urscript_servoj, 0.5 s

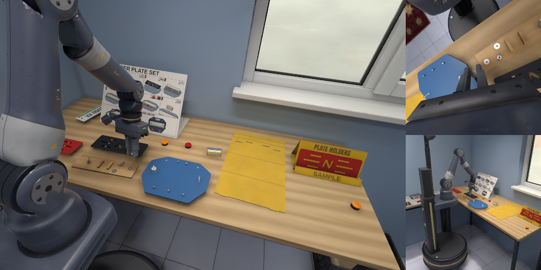R joints 6 32 107 -5 57 12, 356 -46 904, -30 -4 -95, 23 97 -11, 16. Torso joints 515. Base. Camera -136 -410 1426, 78 17 -60, 25 -97 5
servoj([0.1026, 0.5652, 1.8742, -0.0855, 0.9993, 0.2018])
rq_move(219)
set_torso([0.515])
set_base([0.000, 0.000, 0.0000])

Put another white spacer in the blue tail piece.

servoj([0.1045, 0.6202, 1.8432, -0.4163, 1.0314, -0.1151])
rq_move(255)
set_base([0.000, 0.000, -0.0004])
